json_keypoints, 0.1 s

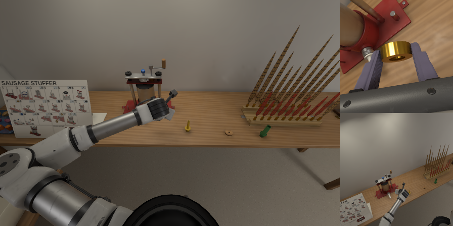R 745 42 143, 71 -2 -70, -31 -91 -29, 43. Base. Camera 252 1 615, 71 1 -70, 1 -100 0
{"arm": {"points": [659.3, 44.3, 226.9, 754.8, 70.3, 152.0, 735.0, 13.0, 133.7]}, "base": [0.0, 0.0, 0.000]}

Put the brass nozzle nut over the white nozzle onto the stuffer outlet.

{"arm": {"points": [661.3, 97.8, 221.8, 751.4, 122.9, 142.0, 743.3, 70.8, 134.3]}, "base": [0.2, 0.0, 0.000]}
